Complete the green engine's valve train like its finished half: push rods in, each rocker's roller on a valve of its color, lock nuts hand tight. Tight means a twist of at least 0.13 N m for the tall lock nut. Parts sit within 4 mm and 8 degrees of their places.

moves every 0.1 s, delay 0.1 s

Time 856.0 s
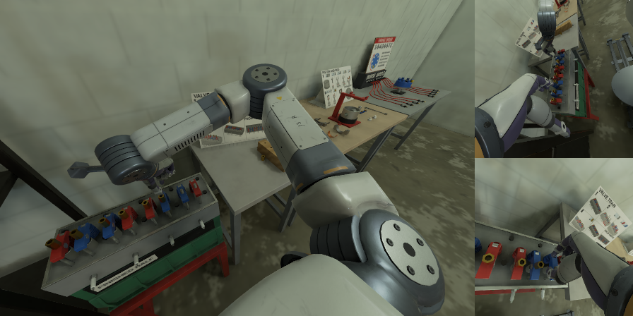C541 R445593333500600501478500598016t513525624i515568625m507544568r490541561l478540556e522529348 L390557252500600500451500413096t515512623i521394624m504394625r487393622l472396602e375567176 E460540

R543498536501490499500m500500502r500499505l500500502e563505511
R544499537501490499500m500500502r500500502l500500502e567508507
R543500536502490499500m500500502r500500502l501499502e566511502
R543500536502490499500m500500502e566512496
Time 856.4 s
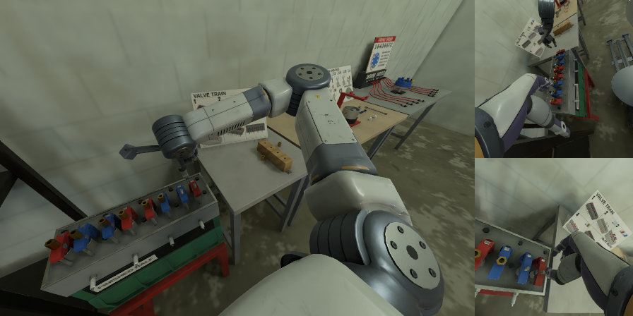C541 R463592348502600503464498593016t514525624i515569625m506544570r490540566l478540559e549532350 L390557252500600500451500413096t515512623i521394624m504394625r487393622l472396602e374567176 E460540

R543500536501490498500m500500502
R544500536501490498500m500500502
R543500536501490498500m500500502
R543500537502489499500m500500502
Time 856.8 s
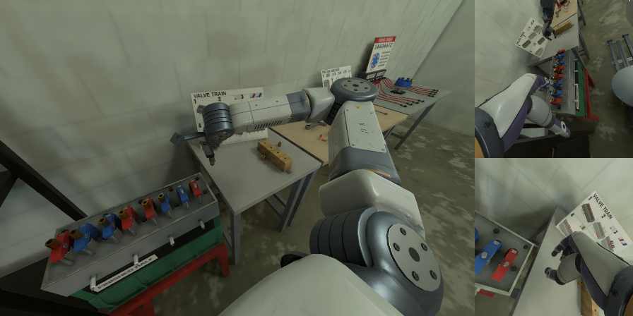C541 R481592363504600504451498587016t514525624i515569625m507544572r490540566l479539559e575539346 L390556252500600500451500413096t515512623i521394624m504394625r487393622l472396602e374567176 E460540

R543500536502489499500
R543500536501490498500
R543500536501490498500
R543501537501490498500
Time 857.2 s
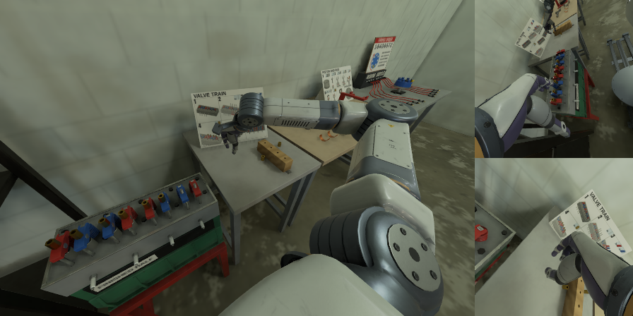C541 R500592379505600507438498578016t514525624i515569625m507544574r490540566l479539559e593548336 L390556252500600500451500413096t515512623i521394624m504394625r487393622l472396602e374567176 E460540

R543501536501490498500
R543500536502490498500
R544500536502490498500
R543501536501490498500
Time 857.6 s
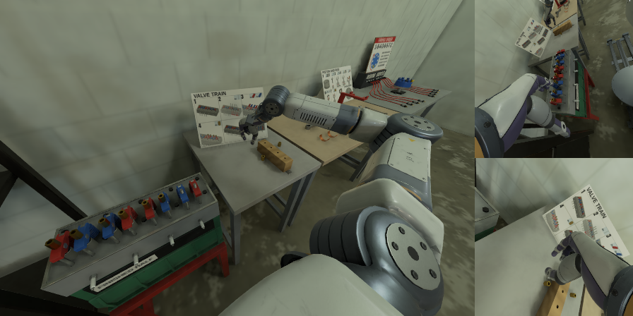C541 R520593397506599509426499567016t514525624i515569625m507544574r490540566l479539559e602553329 L390556252500600500451500413096t515512623i521394624m504394625r487393622l472396602e374567176 E460540

R541508535501490498500
R536517531501491498500
R527529523501493498500
R516537513
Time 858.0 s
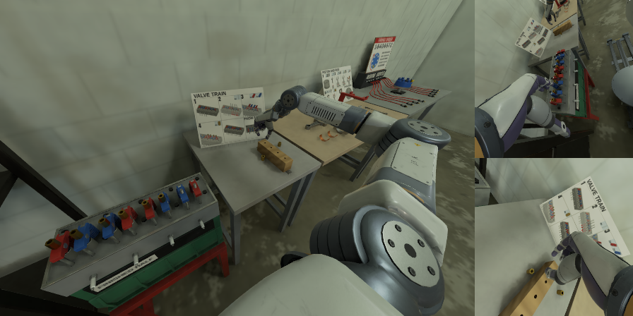C541 R533599407507599511419500558016t514525624i515569625m507544574r490540566l479539559e603554328 L390556252500600500451500413096t515512623i521394624m504394625r487393622l472396602e374567176 E460540

R507542506501498499500
R502544502
R500539500
R500532499
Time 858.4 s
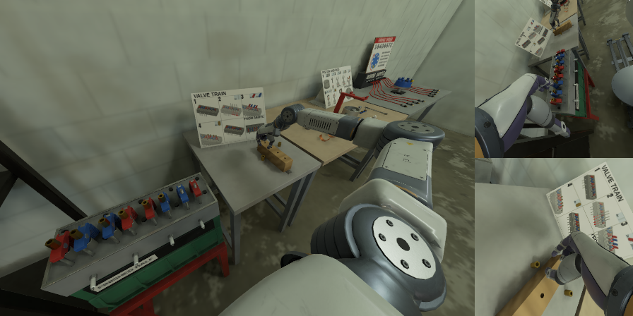C541 R535619409508599511418500557016t514525624i515569625m507544574r490540566l479539559e602555329 L390556252500600500451500413096t515512623i521394624m504394625r487393622l472396602e374567176 E460540

R500520499
R500508500
hold
hold
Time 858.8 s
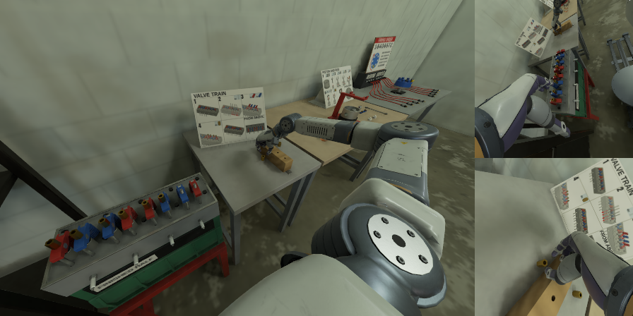C541 R535622409508599512418500557016t514525624i515569625m507544574r490540566l479539559e602555330 L390556252500600500451500413096t515512623i521394624m504394625r487393622l472396602e374567176 E460540

R499501499
hold
hold
hold
R500509500
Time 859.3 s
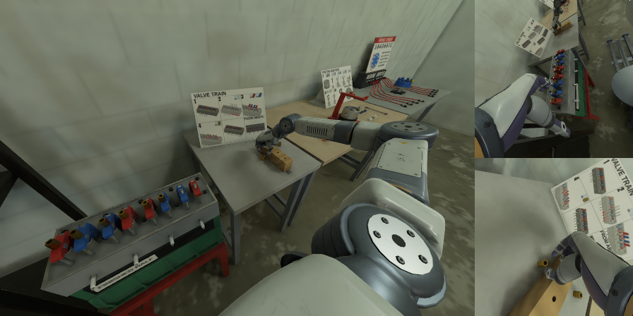C541 R535623409508599512418500557016t514525624i515569625m507544574r490540566l479539559e602555330 L390556252500600500451500413096t515512623i521394624m504394625r487393622l472396602e374567176 E460540

R500517500
R500520500
R500516500
R500510500
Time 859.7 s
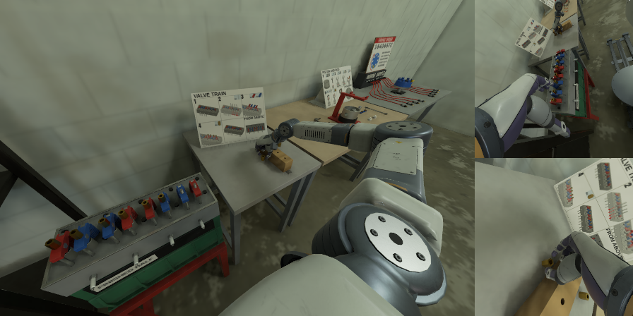C541 R535630409508599511418500557016t514525624i515569625m507544574r490540566l479539559e600556331 L390556252500600500451500413096t515512623i521394624m504394625r487393622l472396602e374567176 E460540

R500503500
hold
Rt500504500i500495500
hold
Ri500495500
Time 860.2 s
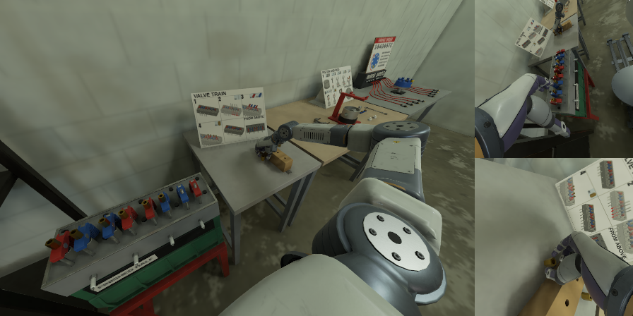C541 R535631409508599512418500557012t515528624i515566625m507544574r490540566l479539559e600556331 L390556252500600500451500413096t515512623i521394624m504394625r487393622l472396602e374567176 E460540

Rt500503500i500495500
Ri500495500
Rt501503500i501495500
Rt501503500i501495500
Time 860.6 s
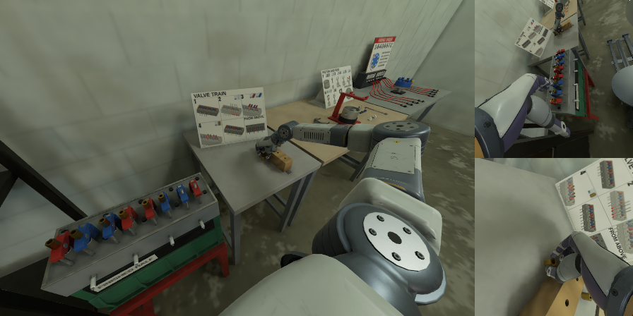C541 R535631409508599512418500557007t515530624i515561626m507544574r490540566l479539559e600556331 L390556252500600500451500413096t515512623i521394624m504394625r487393622l472396602e374567176 E460540

Rt501500500i500498499
Rt500506498i501492497m500500499r500500499l500500499
Rt501512496i502487495m500500497r500500497l501500497
Rt501512497i502489497
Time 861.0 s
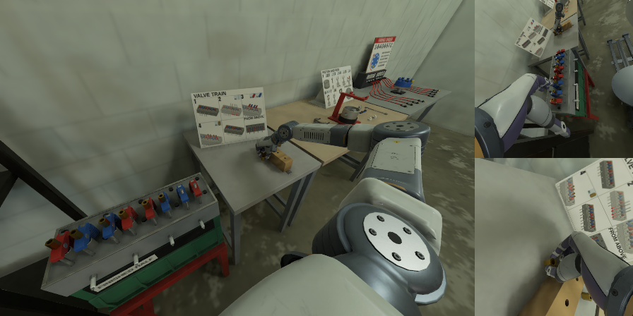C541 R535631409508599512418500557006t515530624i516558625m507544573r490540566l478539559e600556331 L390556252500600500451500413096t515512623i521394624m504394625r487393622l472396602e374567176 E460540

Rm500500497r500500497l501501497
Rt501506498i501494498m500500497r500500497
Rm500500497l500500498
Rm500500497r500500497l500500498
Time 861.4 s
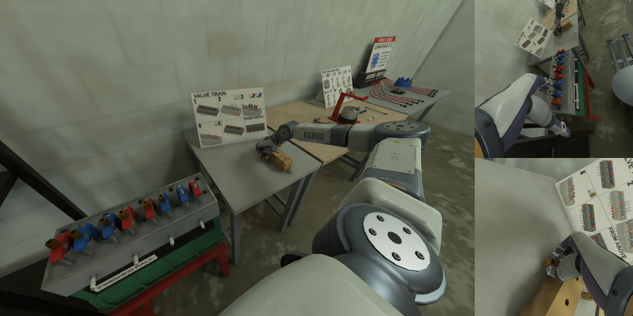C541 R535631409508599512418500557005t515531624i516558625m507544569r490540562l479540555e600556331 L390556252500600500451500413096t515512623i521394624m504394625r487393622l472396602e374567176 E460540

R500498500m500500497l500500498
R500490500m500500497r500501497l500501498
R500478500
R499464500m500501498l500501499
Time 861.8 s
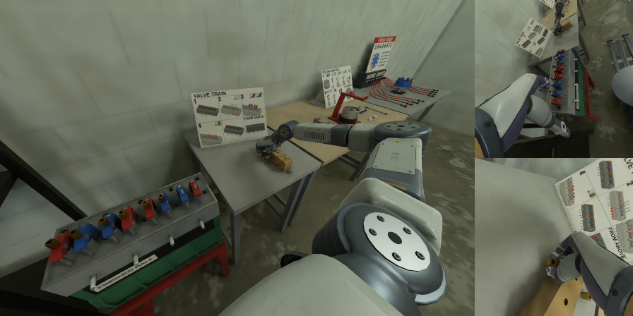C541 R535626409508599512418500557006t515531623i516558625m507544565r490541558l478541553e601555330 L390556252500600500451500413096t515512623i521394624m504394625r487393622l472396602e374567176 E460540

R500453500r500501499l500501499
R499446499
R498444498499498500500
R492448493498493500500t500508499i501493498r500501499
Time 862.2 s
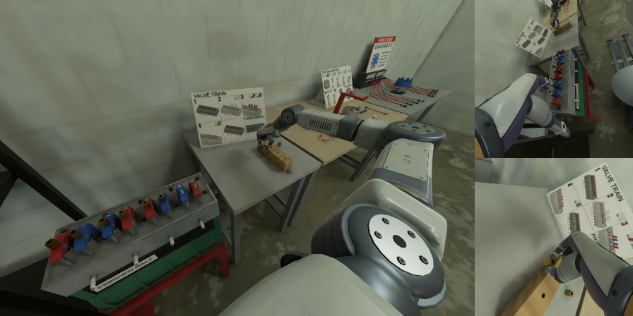C541 R535608409508599512418500557006t515531623i516558625m507545564r490541557l478542552e603554328 L390556252500600500451500413096t515512623i521394624m504394625r487393622l472396602e374567176 E460540

R486456488498488500500t500510498i501491497m500500499
R481471484498484499500t501511497i502490496r500501499
R479484482497482499500t501509497i501491497l500500499
R479494482497481500500t502511497i502490497
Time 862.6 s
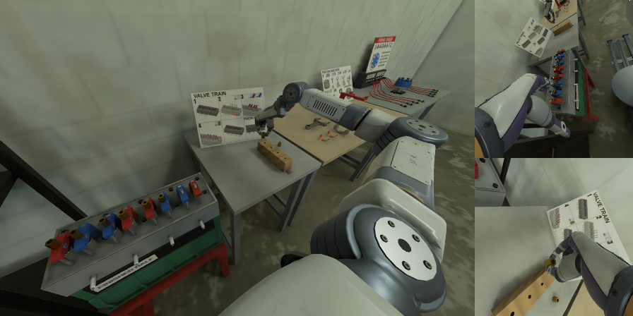C541 R527591402506599510407502537005t515531624i516558625m507545563r490542557l478542551e601553330 L390556252500600500451500413096t515512623i521394624m504394625r487393622l472396602e374567176 E460540

R479498482497481500500t501509498i501491498m500500499
R479500482498481500500t501507499i501493498
R478499481498481500500t501506499
R479499481498482500500m500500501e489494508
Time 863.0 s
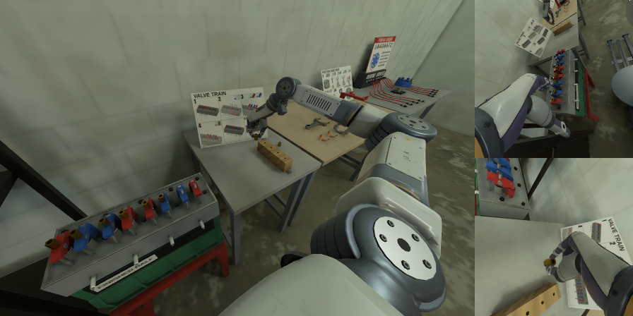C541 R519590395504600509401503513006t515531624i516559626m507545563r490543556l478542551e597552333 L390556252500600500451500413096t515512623i521394624m504394625r487393622l472396602e374567176 E460540

R479499481498481501500t501507498l501500501e489493508
R479499481498481501500i501494498
R479500482498482500500
R479500482498482500500
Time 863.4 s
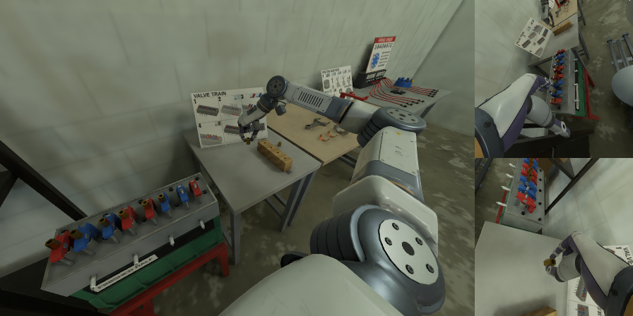C541 R510590387501600507401502485006t515531624i516559625m507545563r490543556l478542551e592549337 L390556252500600500451500413096t515512623i521394624m504394625r487393622l472396602e374567176 E460540

R479499481498481501500
R479499481498481501500
R479499481498482501500
R479500481499481501500
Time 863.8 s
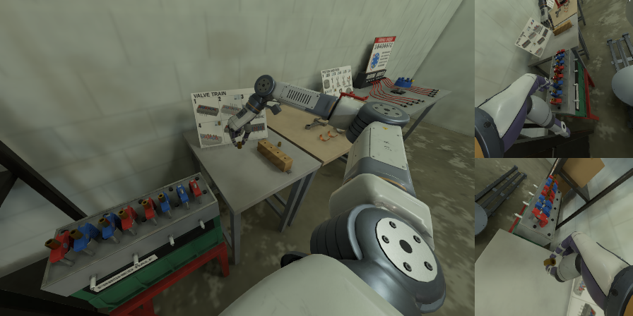C541 R501590379499600505409501459006t515531624i516559625m507545563r490543557l478542551e586548342 L390556252500600500451500413096t515512623i521394624m504394625r487393622l472396602e374567176 E460540

R479500482499481501500
R478499481499481501500e480495510
R479499481499482501500e479495510
R479499481499481501500e477495510
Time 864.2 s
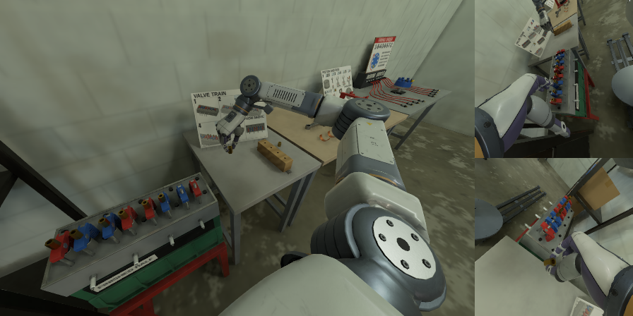C541 R492590370496600503424499435006t515531624i516559625m507545563r490543557l478542551e577547346 L390557252500600500451500413096t515512623i521394624m504394625r487393622l472396602e374567176 E460540

R479500482499481501500
R479500482500482501500
R479499481500482502500
R479499481500481502500
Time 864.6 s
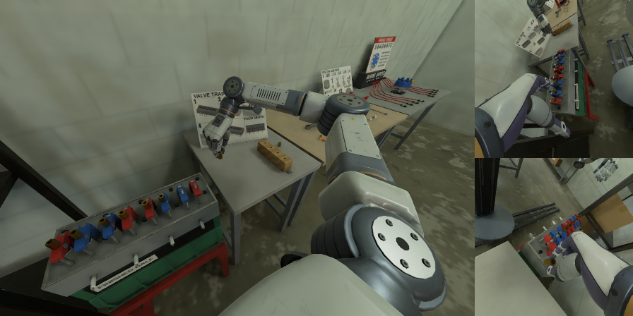C541 R483590362494600501445498417006t515531624i516559625m507545563r490543557l478542551e567546350 L390557252500600500451500413096t515512623i521394624m504394625r487393622l472396602e374567176 E460540

R479499481500481502500
R478499481500482501500e472496506
R478499481500482501500e471495505
R479499481500481502500e472498504
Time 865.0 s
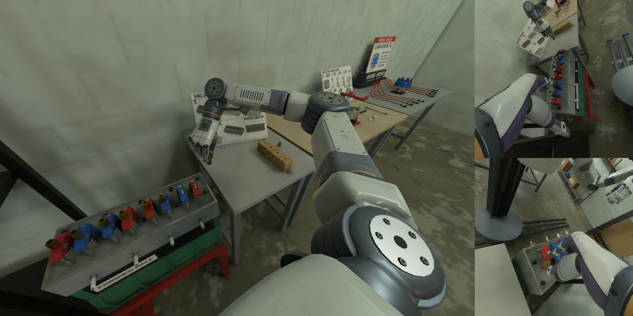C541 R474589354492600499470497405006t515531624i516559625m507545563r490543557l478542551e555545352 L390557252500600500451500413096t515512623i521394624m504394625r487393622l472396602e374567176 E460540

R479499482500481502500e471498503
R479500482501482502500
R479500481501482502500
R479499481501481502500
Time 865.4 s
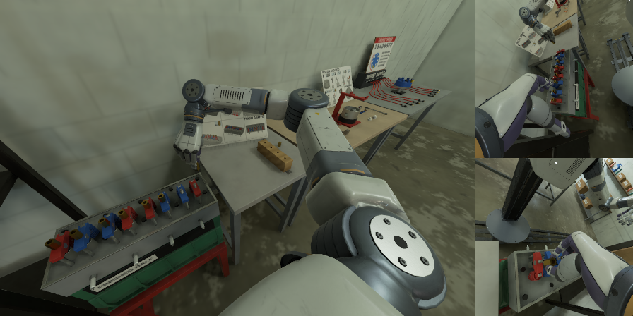C541 R465589346489599497497497400006t515531624i516559625m507545563r490543557l478542551e543544353 L390556252500600500451500413096t515512623i521394624m504394625r487393622l472396602e374567176 E460540

R479500481501481502500
R480504482501483502500e470500498
R483509485501485502500e476499497
R489514490501489502500
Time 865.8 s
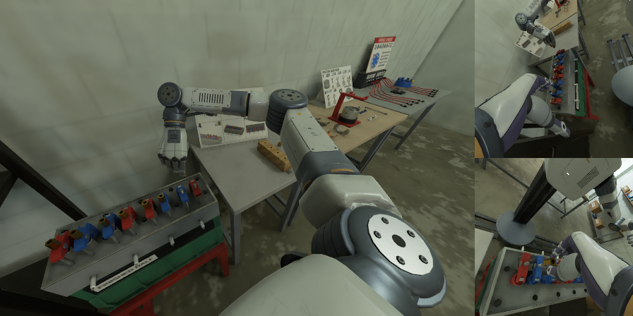C541 R455590337487599495526499403006t515531624i516559625m507545563r490543557l478542551e530544353 L390556252500600500451500413096t515512623i521394624m504394625r487393622l472396602e374567176 E460540

R494519495500495501500
R498520498
R500518500500500500500
R500511500
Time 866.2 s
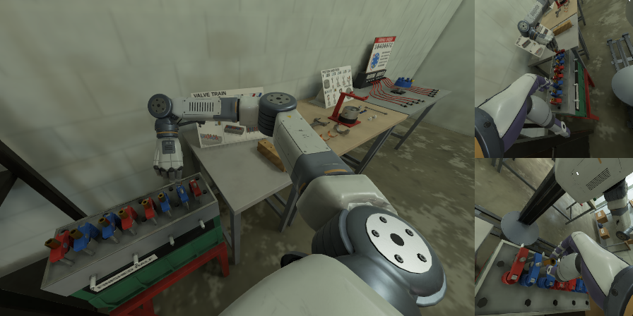C541 R454597336487599495531499405006t515531624i516559625m507545563r490543557l478542551e528548352 L390556252500600500451500413096t515512623i521394624m504394625r487393622l472396602e374567176 E460540

R500506500
R500502500
hold
hold
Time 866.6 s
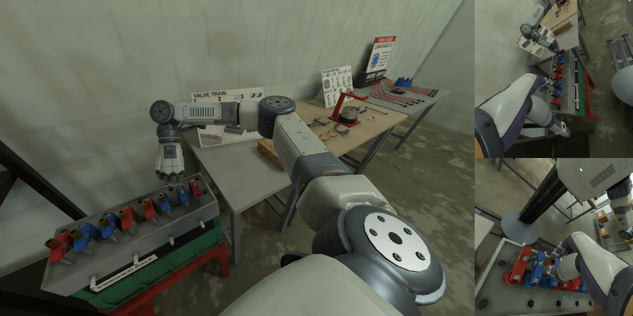C541 R454600336486599495530499405006t515531624i516559625m507545563r490543557l478542551e528549353 L390556252500600500451500413096t515512623i521394624m504394625r487393622l472396602e374567176 E460540

R500500500
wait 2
R500503500
R501505500
R501505500499500500500
R500505500
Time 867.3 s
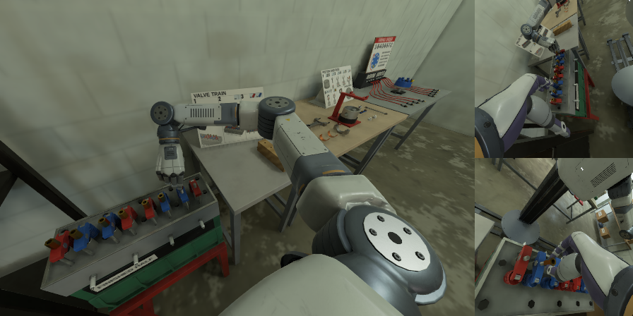C541 R454601336486599495530499405006t515531624i516559625m507545563r490543557l478542551e528550353 L390556252500600500451500413096t515512623i521394624m504394625r487393622l472396602e374567176 E460540

R500505500
R500504500
R500502500
R500501500
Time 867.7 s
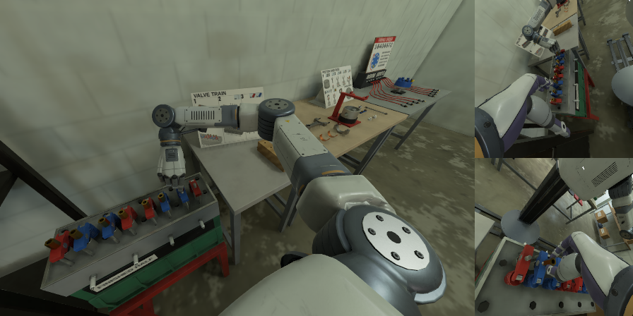C541 R454603336486599494530499405006t515531624i516559625m507545563r490543557l478542551e528551353 L390556252500600500451500413096t515512623i521394624m504394625r487393622l472396602e374567176 E460540

hold
hold
hold
R500503500
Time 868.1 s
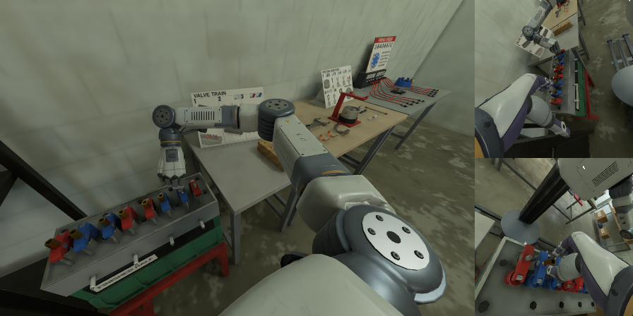C541 R454603336486599494530499405006t515531624i516559625m507545563r490543557l478542551e528551353 L390556252500600500451500413096t515512623i521394624m504394625r487393622l472396602e374567176 E460540

R500505500
R499505500501500497500
R498502500503500494500e488495498
R498501499504500491500
